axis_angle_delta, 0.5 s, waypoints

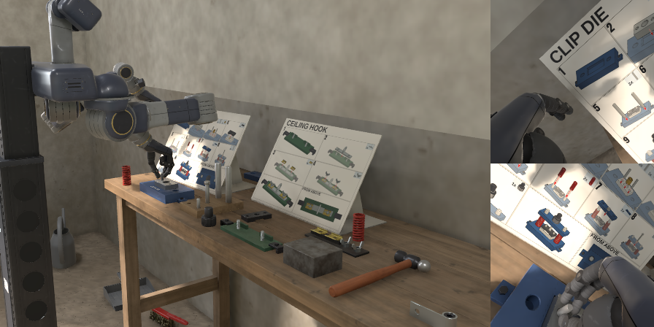R 379 119 69, 7 1 -100, 100 0 7, 8, tips 15 36 124, 24 61 125, 6 56 124, -10 42 58, -21 41 53. L 502 421 200, 0 0 -100, -100 0 0, 96, tips 15 12 123, 23 -106 124, 6 -106 125, -10 -40 66, -22 -39 60. Base. Camera -437 -1570 526, 56 80 -22, 82 -57 0

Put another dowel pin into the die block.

right position: -0.5 -6.4 3.2; rotation: -0.01 0.15 -0.99 5.7; gripper: 2.5; thumb: 0.0 -0.8 0.0; index: 0.0 0.6 0.0; middle: 0.0 1.1 0.1; ring: 0.0 0.0 0.5; little: 0.0 -0.3 0.4
left position: 0.0 0.0 0.0; rotation: 0.99 -0.13 -0.07 0.1; thumb: 0.0 0.0 0.0; index: 0.0 0.0 0.0; ring: 0.0 0.0 0.1; little: 0.0 0.0 0.0
base: 0.0 0.0 0.0
